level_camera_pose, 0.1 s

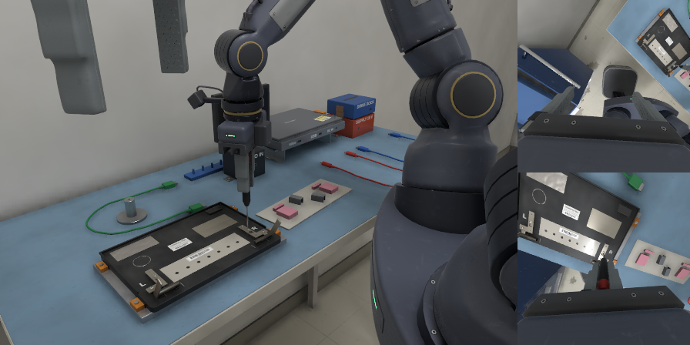R -31 307 653, 0 100 0, 32 0 95, 15. L -81 44 269, 0 100 0, 21 0 98, 110. Base. Camera 435, -1 40 92, 100 2 0
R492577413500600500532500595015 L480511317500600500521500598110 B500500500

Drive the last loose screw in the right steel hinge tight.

R492577413500600500502500600000
